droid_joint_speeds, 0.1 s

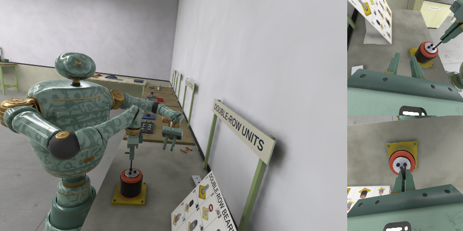R joints 88 3 -78 94 129 -128 -90, 396 55 207, 0 0 -100, -71 71 0, 5. L joints 59 69 -54 107 132 -61 -31, 490 229 224, 29 -77 -57, -94 -35 -1, 30. Torso joints 371. Base. Camera 912 -508 667, -47 83 -29, 84 52 13

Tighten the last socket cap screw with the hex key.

[0.25, 0.03, -0.25, -0.01, 0.01, 0.39, 1.74, 1.00, 0.01, 0.00, 0.00, 0.00, 0.00, -0.01, 0.01, 0.73, -0.005, 0.000, 0.000, 0.00]
